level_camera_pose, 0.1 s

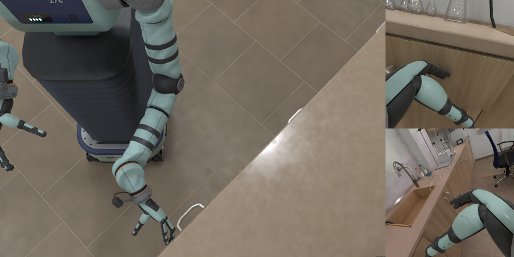R -363 786 204, 68 41 -60, -71 18 -68, 81, tips 13 -10 103, 18 89 104, 3 90 105. L -129 1142 39, -19 60 -78, -97 0 24, 81, tips 13 10 103, 18 -87 105, 4 -93 104. Camera 1952, -1 95 30, 100 1 0
R409696301568541440429518432081t500500500i500500500m500500500 L468785260481560422403500524081t500500500i500500500m500500500

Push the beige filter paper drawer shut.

L470785257481560422403500524081i501494497m500504501
